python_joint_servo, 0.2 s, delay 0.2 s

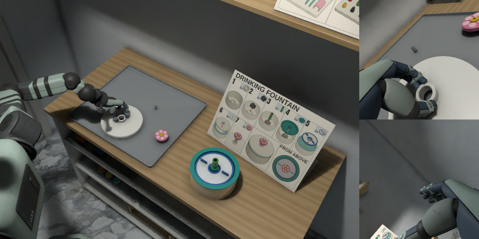R joints 136 122 51 131 9 -2 -11, 444 -334 341, 54 83 16, 83 -55 4, 81, tips 13 -10 103, 18 89 104, 3 90 105, -11 90 102. L joints 123 125 59 116 54 22 -66, 334 507 44, 15 -22 -96, -81 -59 1, 29, tips 13 -18 104, 21 -59 105, 5 -60 105, -8 -34 51. Torso joints 673. Camera 503 -506 1193, 5 65 -76, 100 -8 0
right.servo_j([2.369, 2.135, 0.895, 2.295, 0.151, -0.036, -0.198])
right.gripper.move(0.081)
right.move_thumb(0.013, -0.010, 0.103)
right.move_index(0.018, 0.089, 0.104)
right.move_middle(0.003, 0.090, 0.105)
right.move_ring(-0.011, 0.090, 0.102)
left.servo_j([2.153, 2.182, 1.024, 2.031, 0.943, 0.388, -1.158])
left.gripper.move(0.029)
left.move_thumb(0.013, -0.018, 0.104)
left.move_index(0.021, -0.059, 0.105)
left.move_middle(0.005, -0.060, 0.105)
left.move_ring(-0.008, -0.034, 0.051)
torso.move(0.673)

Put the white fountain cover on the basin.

right.servo_j([2.370, 2.134, 0.892, 2.294, 0.149, -0.036, -0.199])
left.servo_j([2.168, 2.069, 1.162, 2.084, 1.130, 0.362, -0.966])
left.gripper.move(0.014)
left.move_thumb(0.014, -0.037, 0.099)
left.move_index(0.019, -0.050, 0.103)
left.move_middle(0.005, -0.050, 0.102)
left.move_ring(-0.008, -0.034, 0.049)
